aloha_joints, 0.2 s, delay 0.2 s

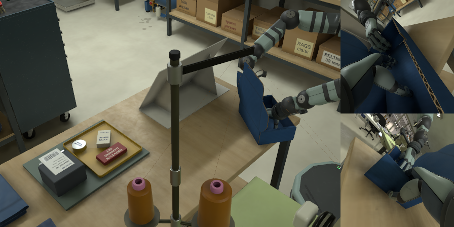R joints 93 36 55 73 3 -46 -107, 545 -97 844, 1 36 -93, 5 93 36, 24, tips 13 23 103, 17 58 105, 4 60 105, -10 69 102. L joints 109 16 37 86 3 -18 -80, 537 32 833, 2 -1 -100, -29 96 -1, 79, tips 10 6 104, 17 -83 105, 3 -87 104, -11 -84 102. Torso joints 692. Base. Camera 1115 1117 1808, -12 -78 -61, -99 16 -1
[1.909, 0.286, 0.642, 1.500, 0.059, -0.316, -1.395, 0.98, 0.010, 0.006, 0.104, 0.017, -0.083, 0.105, 0.003, -0.087, 0.104, -0.011, -0.084, 0.102, 1.623, 0.622, 0.962, 1.279, 0.059, -0.801, -1.873, 0.29, 0.013, 0.023, 0.103, 0.017, 0.058, 0.105, 0.004, 0.060, 0.105, -0.010, 0.069, 0.102, 0.692, 0.000, 0.000, 0.000]

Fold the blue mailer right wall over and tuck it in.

[1.868, 0.278, 0.629, 1.477, 0.058, -0.317, -1.406, 0.80, 0.012, -0.004, 0.106, 0.017, -0.078, 0.106, 0.003, -0.084, 0.105, -0.011, -0.083, 0.102, 1.743, 0.543, 0.875, 1.326, 0.180, -0.708, -1.845, 0.09, 0.013, 0.028, 0.102, 0.018, 0.054, 0.104, 0.003, 0.056, 0.104, -0.010, 0.066, 0.102, 0.691, 0.000, 0.000, 0.000]
